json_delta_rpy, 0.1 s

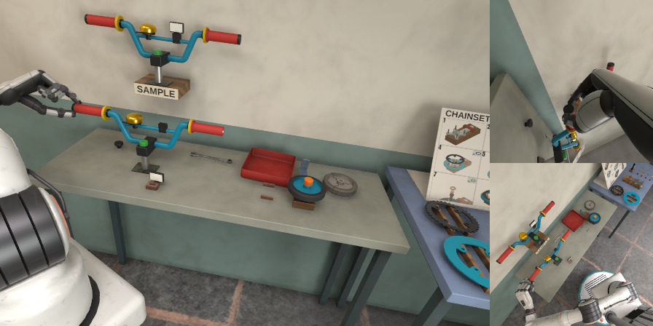R 463 562 971, 66 -55 -51, 73 34 59, 11, tips 21 43 176, 22 90 178, 10 62 90, -14 59 80, -31 59 73. Base. Camera -28 -403 1377, 74 42 -52, 55 -83 10

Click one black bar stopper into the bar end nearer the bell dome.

{"arm": {"position": {"x": 1.5, "y": -3.0, "z": 0.0}, "grip": 0.00, "thumb": {"thumb_x": 0.2, "thumb_y": -4.7, "thumb_z": 1.8}, "index": {"index_x": -0.5, "index_y": 2.8, "index_z": 1.8}}, "base": {"forward": -0.1, "left": 0.2, "turn_left": 0.1}}
